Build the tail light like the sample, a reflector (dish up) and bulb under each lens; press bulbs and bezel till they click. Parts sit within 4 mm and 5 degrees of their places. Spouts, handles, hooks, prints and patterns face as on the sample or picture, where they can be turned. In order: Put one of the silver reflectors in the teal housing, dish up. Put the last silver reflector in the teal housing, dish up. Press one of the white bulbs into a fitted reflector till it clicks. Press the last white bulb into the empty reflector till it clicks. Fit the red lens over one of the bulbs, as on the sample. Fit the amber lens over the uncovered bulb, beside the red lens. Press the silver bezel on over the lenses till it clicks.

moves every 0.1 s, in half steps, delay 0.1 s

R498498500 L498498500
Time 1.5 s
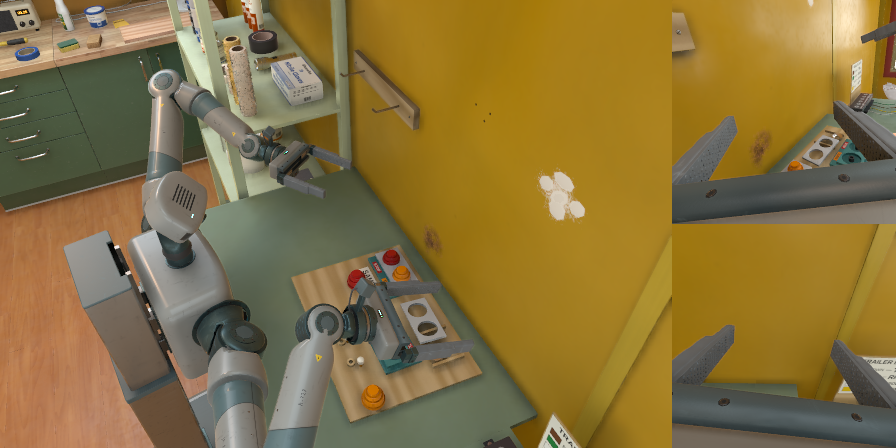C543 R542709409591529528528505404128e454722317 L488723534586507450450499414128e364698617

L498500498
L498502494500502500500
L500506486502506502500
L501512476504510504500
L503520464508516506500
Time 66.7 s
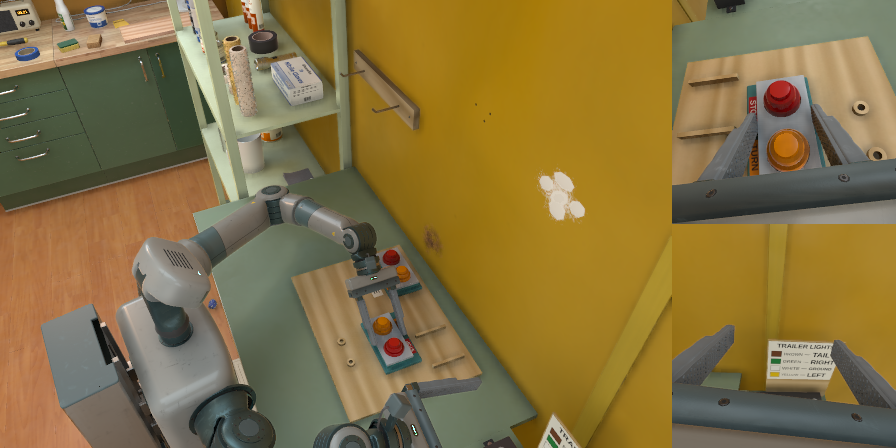C543 R551710356591530528528505404128e463722263 L517792455524571434406500465070e438761556

hold
hold
L496494502500500500513
hold
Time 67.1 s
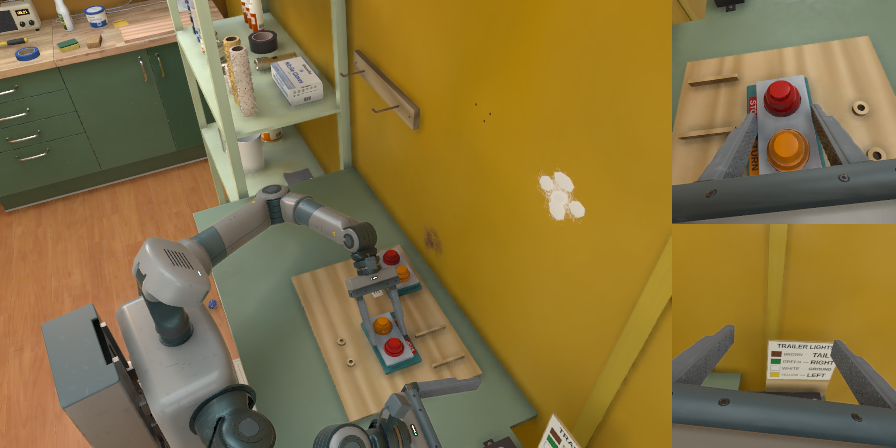C543 R551709356591529528528505404128e462722263 L517792455524571434406500465083e439761556

hold
hold
hold
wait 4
L497472501
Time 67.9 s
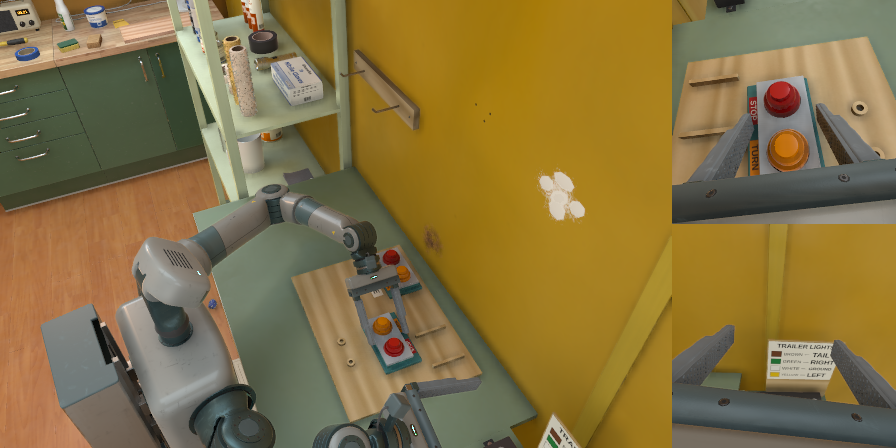C543 R551709356591529528528505404128e462722263 L516792455524571434406499465083e438761556

L497444501
L499424502
L496418507501500498540
L490412522501500498540
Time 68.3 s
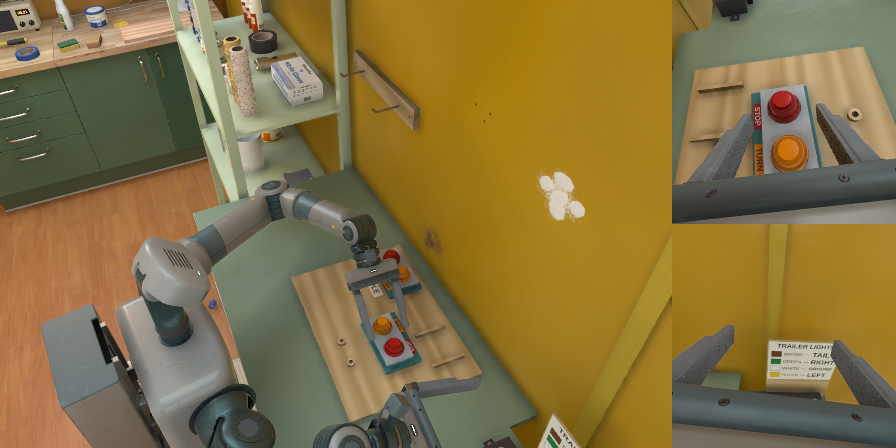C543 R551709356591529528528505404128e462722263 L516783456524571434406500465088e439756556

L481404543500500500539
L475402563
L469406575
L468422573
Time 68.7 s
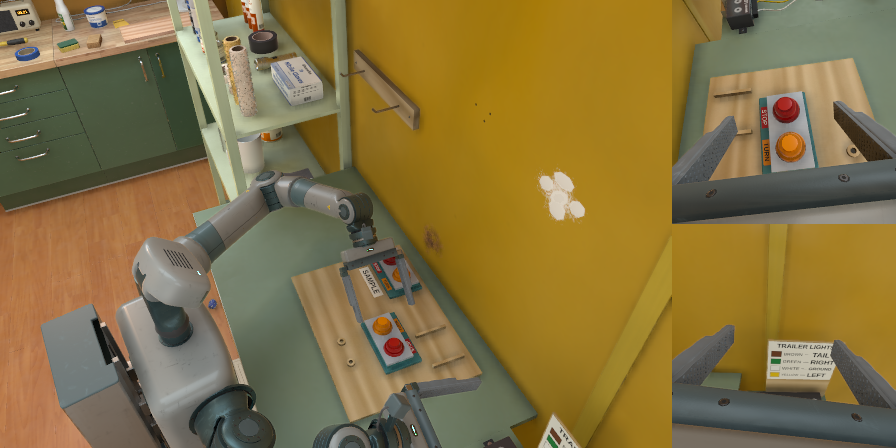C543 R551709356591529528528505404128e462722263 L514769464524571434406500465127e435748559

L472438563
L481462543
L489478524
hold
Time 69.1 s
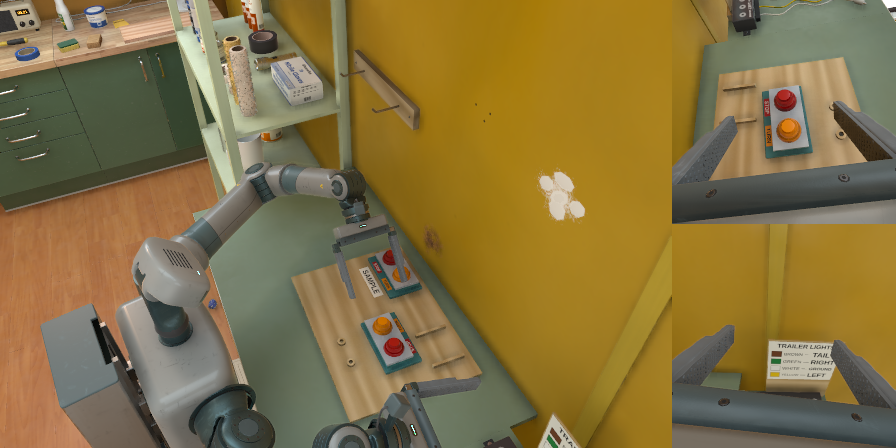C543 R551709356591529528528505404128e462722263 L511761472524571434406500465127e430745562

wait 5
L496500502
hold
hold
hold
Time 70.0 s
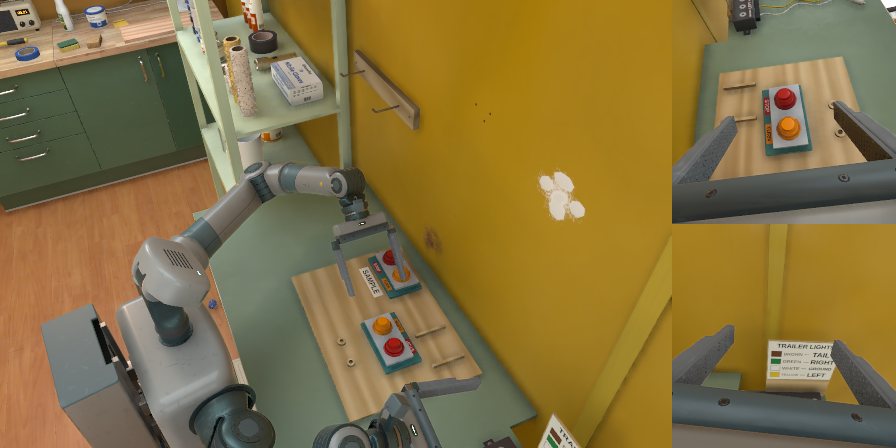C543 R551709356591529528528505404128e462722263 L510761472524571434406499465127e430745562

hold
hold
hold
hold
